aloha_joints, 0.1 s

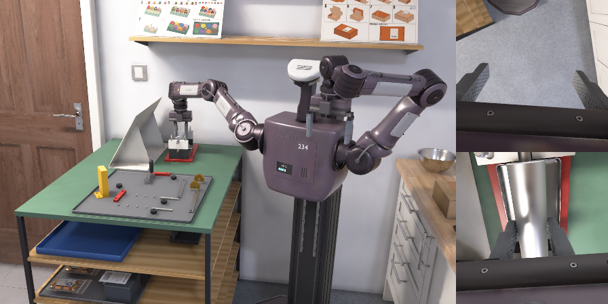R joints 39 127 -116 43 -52 69 -7, -168 -783 114, 0 0 -100, -51 86 0, 39. L joints 8 146 28 111 82 115 -62, 258 164 385, 0 0 -100, 0 100 0, 110. Torso joints 631. Base. Camera 1506 655 779, -78 -53 -33, -57 82 2
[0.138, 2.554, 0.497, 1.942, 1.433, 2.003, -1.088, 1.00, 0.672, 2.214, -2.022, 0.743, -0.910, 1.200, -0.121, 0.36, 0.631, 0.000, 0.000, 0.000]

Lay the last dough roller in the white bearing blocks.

[0.137, 2.555, 0.497, 1.942, 1.435, 2.003, -1.086, 1.00, 0.675, 2.210, -2.025, 0.739, -0.908, 1.199, -0.119, 0.27, 0.631, 0.000, 0.000, 0.000]
